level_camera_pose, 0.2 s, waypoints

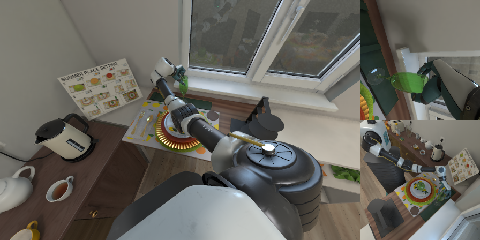R 22 477 699, 64 77 7, -11 0 99, 51, tips 15 12 124, 24 79 125, 6 78 125, -10 40 64, -21 39 57. Base. Camera 681, 0 79 61, 100 0 0
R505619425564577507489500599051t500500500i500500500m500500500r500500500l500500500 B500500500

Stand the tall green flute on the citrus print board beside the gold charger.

R506617424564577507489500599036t500514499i500492499m500492498r500500497l501500498
